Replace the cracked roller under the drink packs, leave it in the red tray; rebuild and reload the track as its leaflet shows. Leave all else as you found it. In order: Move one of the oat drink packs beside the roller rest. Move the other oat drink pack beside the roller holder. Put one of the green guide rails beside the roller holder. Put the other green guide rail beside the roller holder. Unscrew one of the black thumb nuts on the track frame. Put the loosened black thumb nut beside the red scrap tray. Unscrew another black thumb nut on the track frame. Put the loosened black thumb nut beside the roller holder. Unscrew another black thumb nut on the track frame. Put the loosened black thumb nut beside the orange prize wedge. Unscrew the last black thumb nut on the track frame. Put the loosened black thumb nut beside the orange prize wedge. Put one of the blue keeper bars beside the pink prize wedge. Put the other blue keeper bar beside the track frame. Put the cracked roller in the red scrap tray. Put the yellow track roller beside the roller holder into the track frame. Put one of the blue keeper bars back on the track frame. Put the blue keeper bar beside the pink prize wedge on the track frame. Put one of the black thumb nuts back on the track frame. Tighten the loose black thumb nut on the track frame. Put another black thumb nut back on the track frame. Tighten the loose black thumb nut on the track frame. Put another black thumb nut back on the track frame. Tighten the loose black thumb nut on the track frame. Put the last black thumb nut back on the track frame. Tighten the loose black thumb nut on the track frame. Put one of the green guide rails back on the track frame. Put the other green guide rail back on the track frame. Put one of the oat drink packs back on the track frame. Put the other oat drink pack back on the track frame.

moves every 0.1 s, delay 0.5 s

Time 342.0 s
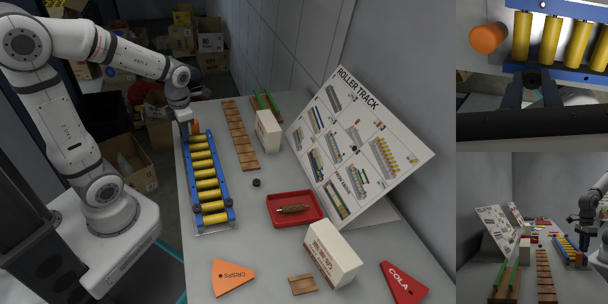C544 R463658429500600500545500411023e407551373

hold
hold
hold
hold
hold
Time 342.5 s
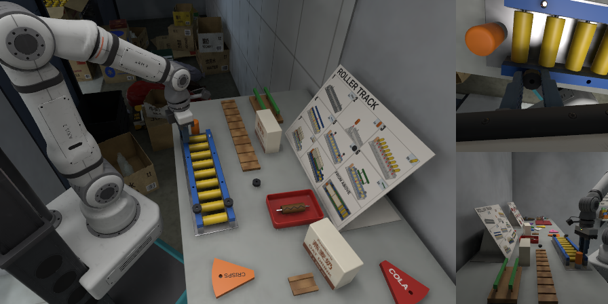C544 R463660429500600500545500411023e408551374

R500500500500504500500
R500500500500523500500
R500500500501543500500
R500500500501551500500
R500500500501553500500
R500500501501553501500
R500500501501553501500
R500500501501554500500
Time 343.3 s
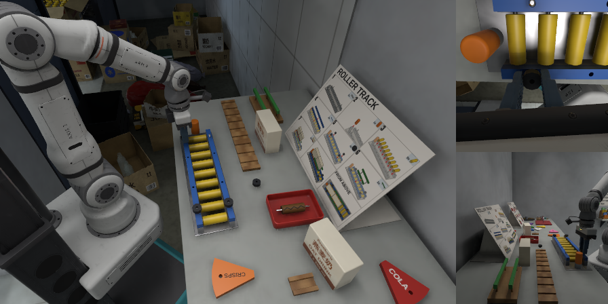C544 R463660429500600500513500401023e408551374

R500500501501554500500
R500500501501553500500
R500500501502553500500
R500500501502554500500
R500500501501554500500
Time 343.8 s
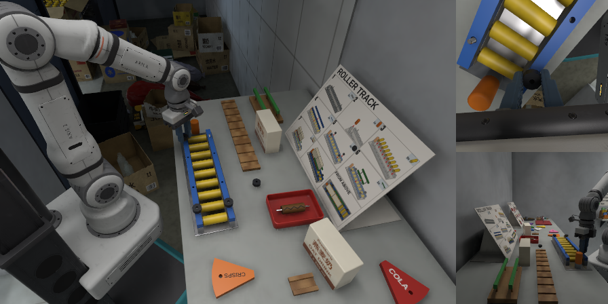C544 R463660429500600499423500436023e408551374

R500500501501553500500
R501500501501553500500
R501500501501554500500
R501500501501554500500
R501500501501553500500
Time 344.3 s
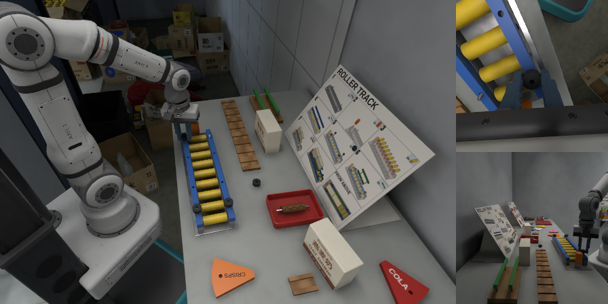C544 R463661429500600500405500531023e408551374

R501500501501553500500
R501500501501554500500
R501500500501554500500
R501500500502553500500
R501500500502553500500
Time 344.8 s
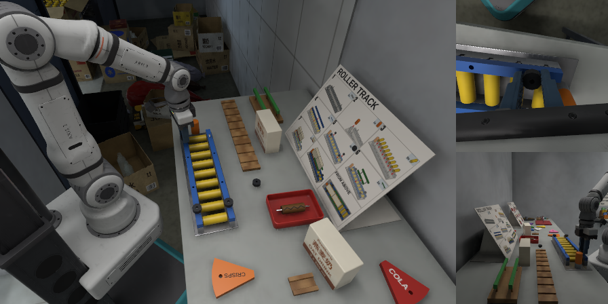C544 R463661429500600500475501597023e408551374

R501500500501554500500
R501500500501554500500
R501500500501554500500
R501500500501553500500
R501500500501553500500
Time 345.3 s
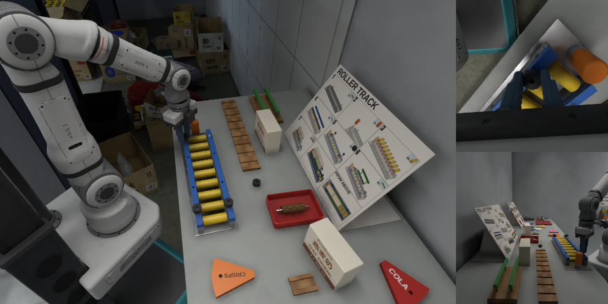C544 R463661429500600500569500573023e408551374

R500500500501550500500
R500500500501531500500
R500500500501511500500
hold
hold
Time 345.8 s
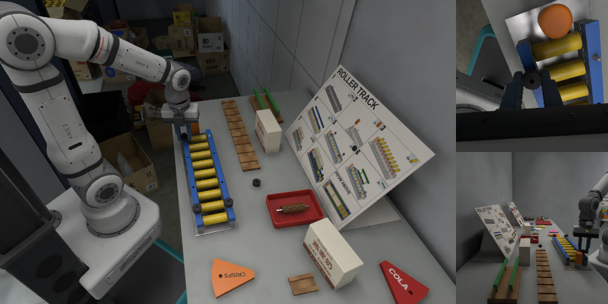C544 R463661429500600500598500480023e408551374

R500500500500500500510
hold
hold
hold
R500500500500497500500
R500500500500478500500
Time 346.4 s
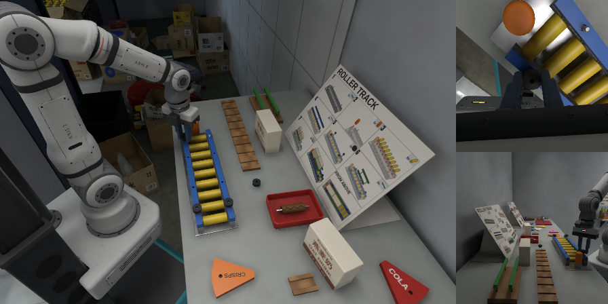C544 R463661429500600500589500454023e408551374

R500500500500458500500
R500500500500450500500
R500500500500449500500
R500499500500448500500
R500499500500448500500
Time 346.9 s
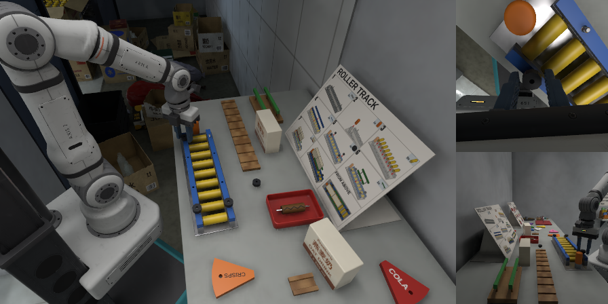C544 R463661429500600500594500467033e408551374

R500500500500448499500
R500500500500448499500
R500500500499448500500
R500500500499448500500
R500500500500448500500
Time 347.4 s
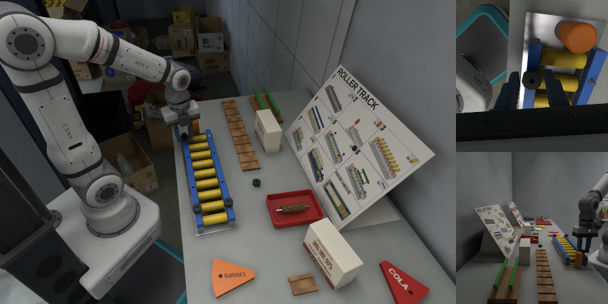C544 R463661429500600500581500558033e408551374

R500500500500448500500
R500500500500448500500
R500500500500448499500
R500500500500448499500
R500500500499448500500
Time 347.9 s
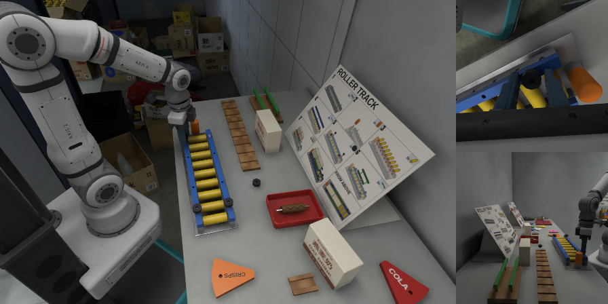C544 R463661429500600500496500600033e408551374

R500500500499448500500
R500499500500448500500
R500499500500448499500
R501500500500449499500
R500500500500449500500
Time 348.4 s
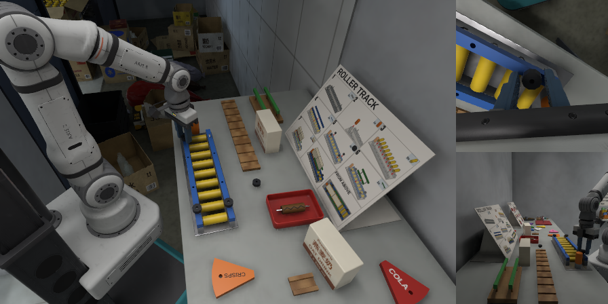C544 R463661429500600500415500552033e408551374

R500500500499448500500
R500500500499448499500
R500500500500448500500
R500500500500448500500
R500500500500448500500
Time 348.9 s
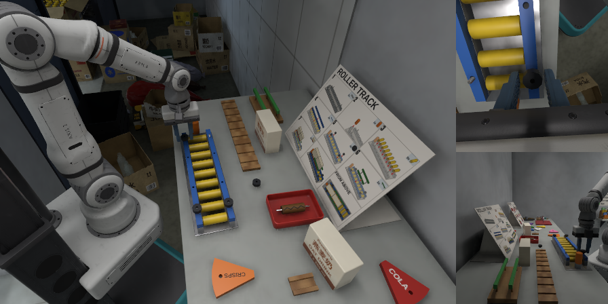C544 R463661429500600500409500459033e408551374

R500500500500448500500
R500500500500452500500
R500500500500470499500
R500499500500489500500
hold
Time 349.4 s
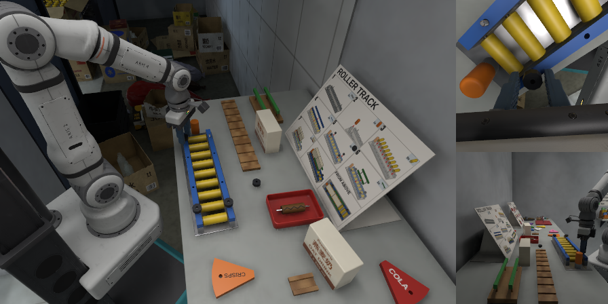C544 R463661429500600500484500401033e408551374

R500500500
R500500500500500500486
R500500500
hold
hold
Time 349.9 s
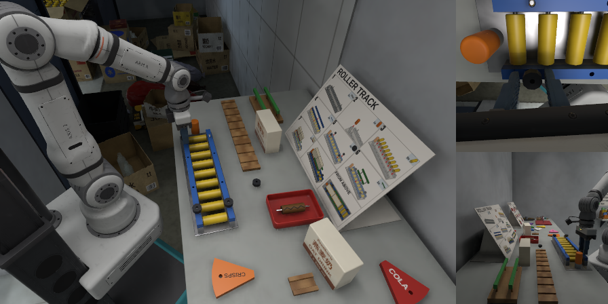C544 R463661429500600500530500405033e408551374

hold
hold
R500500500500504500495
R500500500500524500500
R500500500500545500500
R500500500500553500500
